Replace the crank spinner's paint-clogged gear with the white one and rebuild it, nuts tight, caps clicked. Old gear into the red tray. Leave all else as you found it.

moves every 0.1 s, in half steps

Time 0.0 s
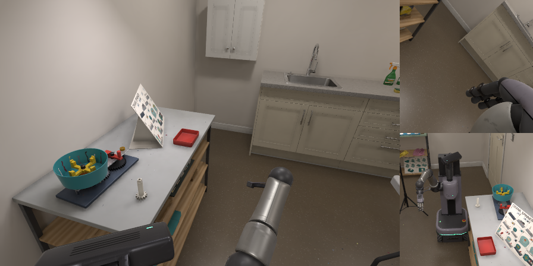C528 R571648401500600500535500594081t513490603i518589604m503590605r489590602e528618315

R498498499
hold
Ri501500500r500491501
Rm501500500r500464495
Ri502500500m502500500r502446473
Rr502456456
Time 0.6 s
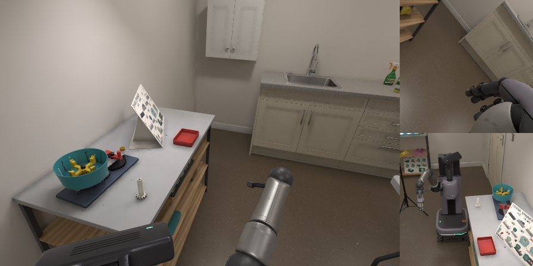C528 R571648401500600500535500594081t513490603i519589604m504590605r489554597e528618315

Rr502479460
hold
hold
Rr500500497
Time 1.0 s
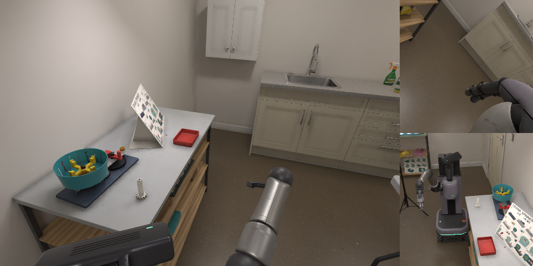C528 R571648401500600500535500594081t513489603i520589604m505590605r491533557e528618315

R498496499
R498492499e500494500
R498484499e500486500
R498476499e500476500
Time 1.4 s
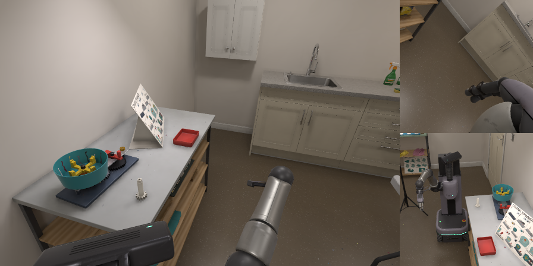C528 R571646401500600500535500594081t513489603i520589604m505590605r491533555e528617315

R498468499e500468500
R498460501e500460500
R498452501e500452500
R498442501e500446500
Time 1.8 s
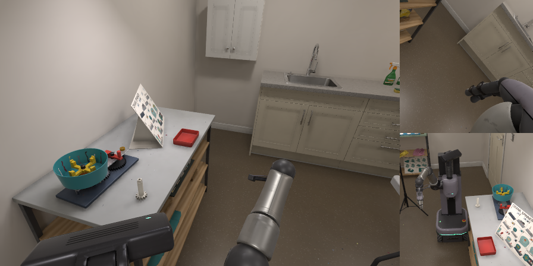C528 R571640401500600500535500594081t513489603i520589604m505590605r491533555e528611315

R498436499e500444500
R498432499e499444502
R498434499e499444502
R498436499e499444502
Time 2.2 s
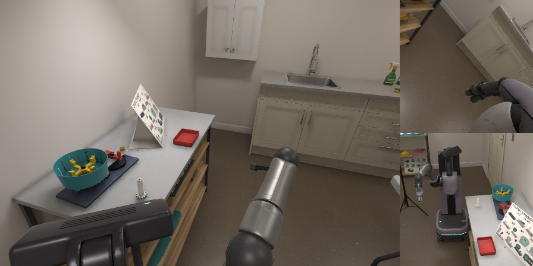C528 R571629401500600500535500594081t513489603i520589604m505590605r491533555e528602316

R496440499e500444500
R496442499e500444500
R498444499e500444500
R498442499e500444500
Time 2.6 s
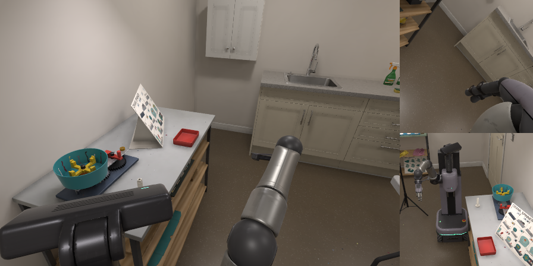C528 R571620401500600500535500594081t513489603i520589604m505590605r491533555e528593316

R498442499e500444500
R498444499e500444500
R498442499e500444500
R498444499e500444500
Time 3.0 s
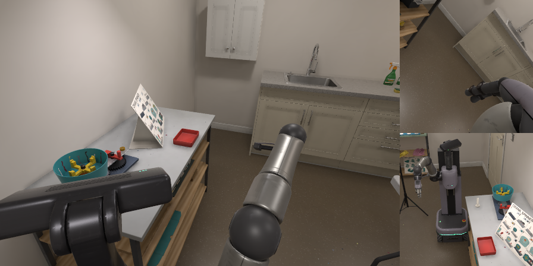C528 R571610401500600500535500594081t513489603i520589604m505590605r491533555e528583316

R498444499e500444500
R496442501e500444500
R496442501e500444500
R496444499e500444500
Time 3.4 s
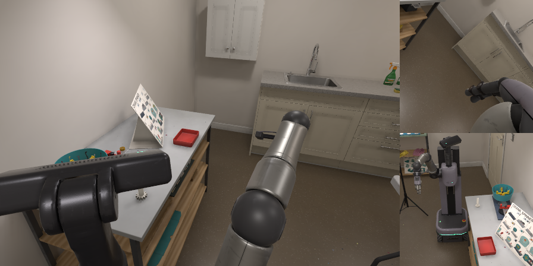C528 R570601401500600500535500594081t513489603i520589604m505590605r491533555e528574316

R498446499e500446500
R498442499e500446500
R498442499e500446500
R498444499e500446500
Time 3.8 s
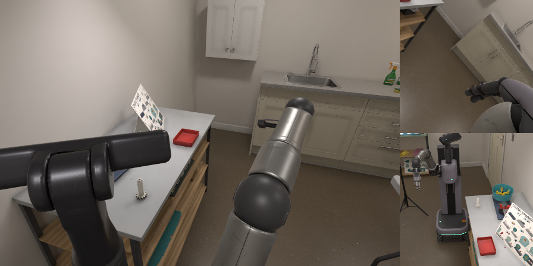C528 R571592401500600500535500594081t513489603i520589604m505590605r491533555e528565316

R498446499e500446500
R498444499e500446500
R496444499e500446500
R496446499e500446500
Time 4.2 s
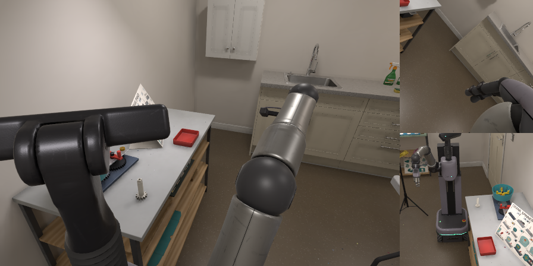C528 R571583401500600500535500594081t513489603i520589604m505590605r491533555e528556316

R496444501e500446500
R498442501e500446500
R498442501e500444500
R498444499e500444500
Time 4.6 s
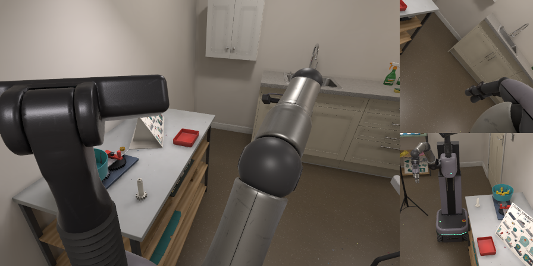C528 R571574401500600500535500594081t513489603i520589604m505590605r491533555e528547316

R498444499e501444498
R498444499e501444498
R496442499e501444498
R496444499e500444500
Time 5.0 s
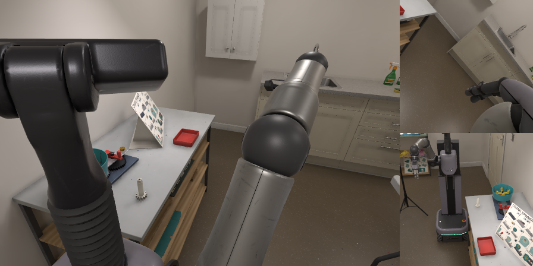C528 R571565401500600500535500594081t513489603i520589604m505590605r491533555e528538316

R496444499e498444499
R498442499e500444500
R498442499e500444500
R498444499e500444500
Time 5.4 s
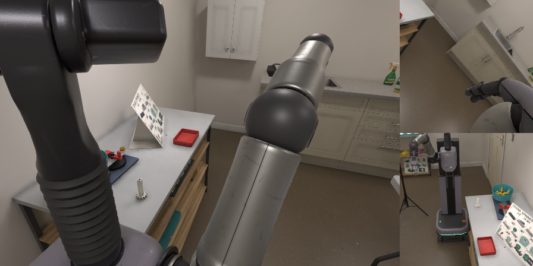C528 R571556401500600500535500594081t513489603i520589604m505590605r491533555e528529316

R496450499e499444498
R496456499e499444498
R496464501e499454498
R498472501e501468498
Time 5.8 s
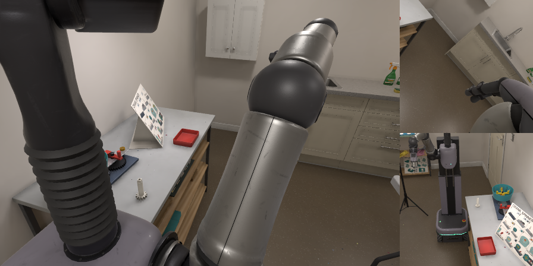C528 R571550401500600500535500594081t513489603i520589604m505590605r491533555e528520315

hold
R498490499
hold
hold
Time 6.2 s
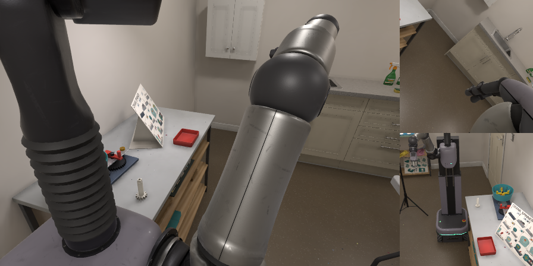C528 R571548401500600500535500594081t513489603i520589604m505590605r491533555e528518315

hold
R496498499
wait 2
B501499503
B502496507
B503492513
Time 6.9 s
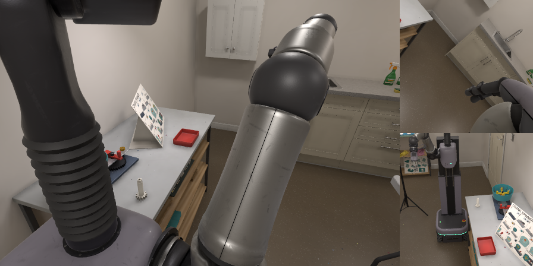C528 R570548402500600500534500594081t513489603i520589604m505590605r491533555e529518316

B505489520
B507486526
B508483531
B509480537
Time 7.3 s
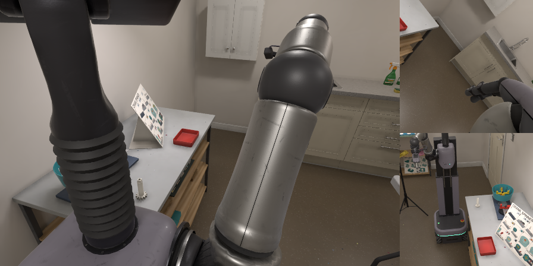C528 R567548411500600500526500596081t513489603i520589604m505590605r491533555e533518321

B511477542
B513474547
B514472552
B516470558
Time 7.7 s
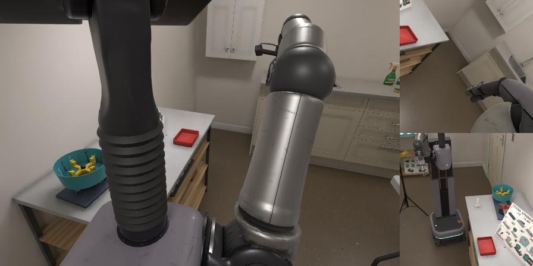C528 R561548426500600500512500599081t513489603i520589604m505590605r491533555e539518331

B517467562
B518465566
B519463570
B521461573
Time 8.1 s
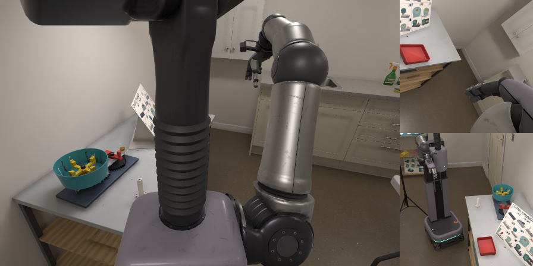C528 R548548445500600500492500600081t513489603i520589604m505590605r491533555e545518348

B522459577
B522458580
B523457582
B524455584
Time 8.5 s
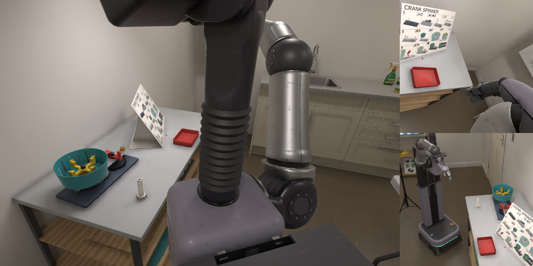C528 R528548464500600500469500595081t513489603i520589604m505590605r491533555e548518368

B525454586
B525454587
B525454587
B525454588
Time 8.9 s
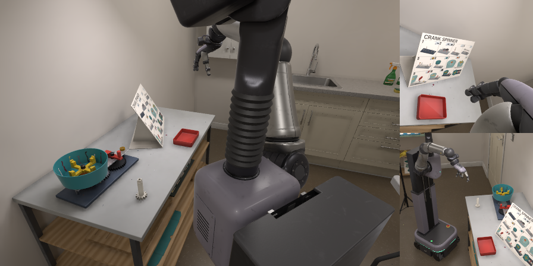C528 R502548479500600500446500584081t513489603i520589604m505590605r491533555e546518391

B525454589
B525454588
B525454587
B525454586
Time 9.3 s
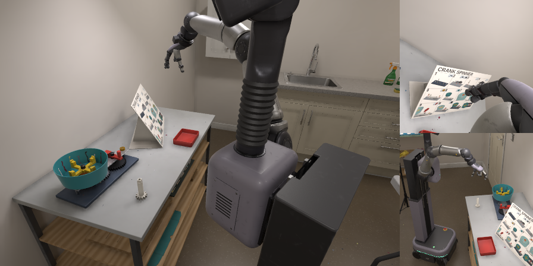C528 R473548487500600500426500567081t513489603i520589604m505590605r491533555e538518413

B524455585
B523456583
B523458580
B522459577
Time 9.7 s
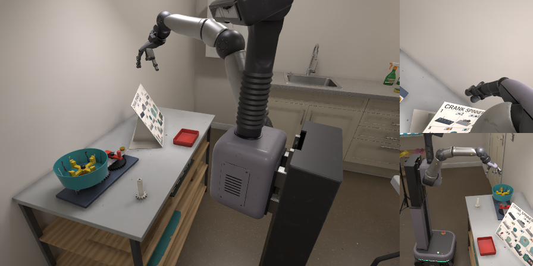C528 R448548487500600500414500550081t513489603i520589604m505590605r491533555e526518431

B521461574
B519462571
B518464568
B517466563
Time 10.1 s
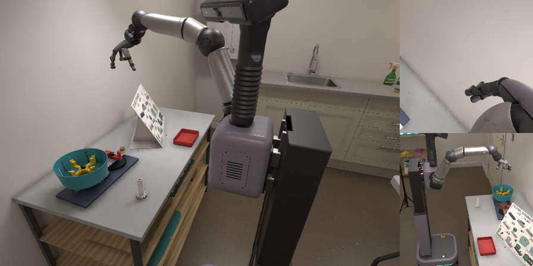C528 R422548482500600500404500529081t513489603i520589604m505590605r491533555e512518444

B516469558
B515471554
B513474549
B512477544
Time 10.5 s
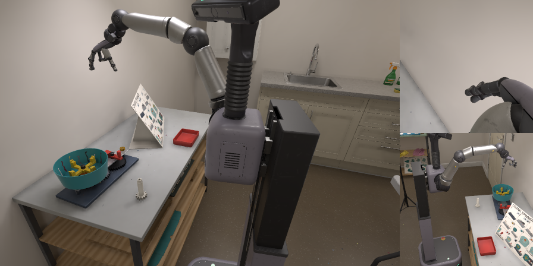C528 R405548475500600500401500514081t513489603i520589604m505590605r491533555e499518452

B510479538
B509482533
B507485527
B505489521
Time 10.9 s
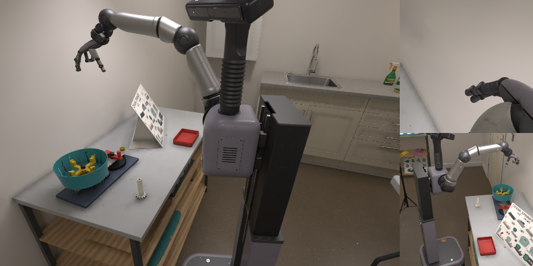C528 R396548470500600500400500505081t513489603i520589604m505590605r491533555e491518455

B503492516
B502495510
hold
hold
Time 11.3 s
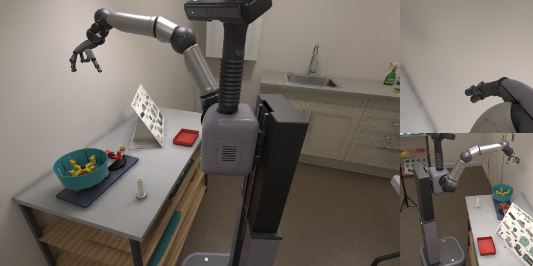C528 R393548468500600500400500502081t513489603i520589604m505590605r491533555e488518456

hold
hold
R501502496
R498514493501498496500
